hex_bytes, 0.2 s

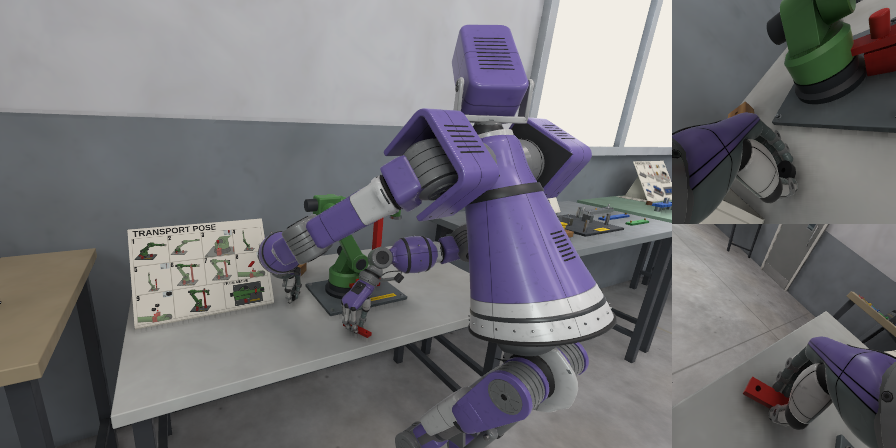R 82 597 918, -2 100 -3, -73 -4 -69, 17, tips 15 23 125, 24 54 125, 7 55 125, -10 41 57. L -130 595 1087, 1 100 3, -30 3 -95, 20, tips 15 -28 124, 24 -62 125, 6 -64 125, -10 -43 56. Base. Camera 614, 1 29 96, 100 -4 0

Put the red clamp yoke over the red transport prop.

804807785800800800F9F8107FD7FC8008008008047F07FD800800800801804781800800800F1E800800800800800800800800800800800800800800800
